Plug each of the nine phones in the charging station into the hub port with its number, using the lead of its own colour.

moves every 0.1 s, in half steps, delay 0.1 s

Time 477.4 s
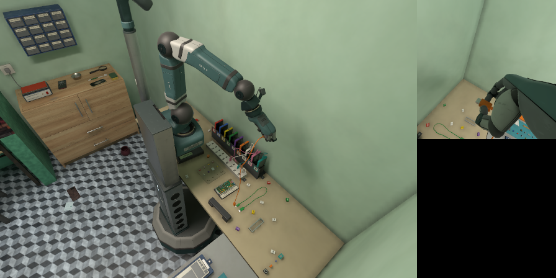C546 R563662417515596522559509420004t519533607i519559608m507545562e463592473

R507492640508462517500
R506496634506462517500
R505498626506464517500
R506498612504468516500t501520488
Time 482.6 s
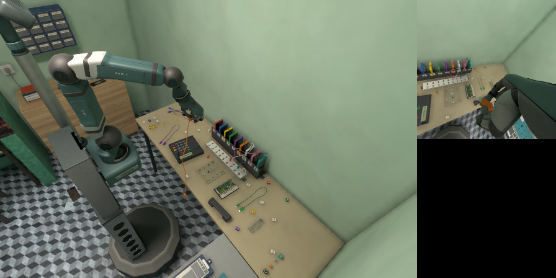C546 R483660441473594522592532477003t518533606i518558607m507545562e382592423

B506501575
B506501577
B507501580
R500500502 B507501581
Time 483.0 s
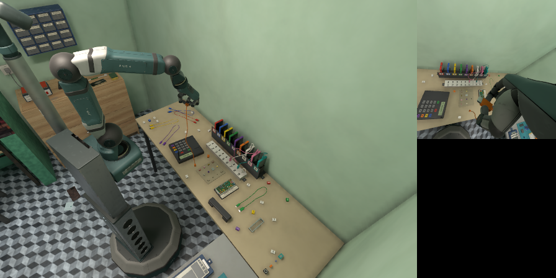C546 R476660466468594515595532499003t518533606i518558607m507545562e381592426

B507501581
B506501579
R500500498500500500500 B506501577
B506501574
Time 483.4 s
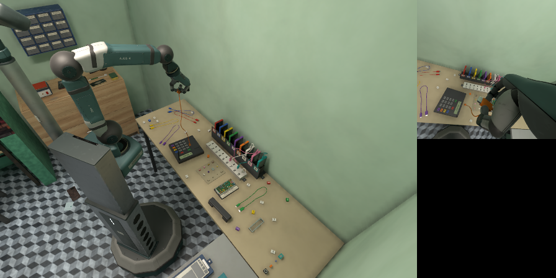C546 R462660490466594507592532522003t518533606i518558607m507545562e381592428

B506501570
B505501566
B505501560
B504501553
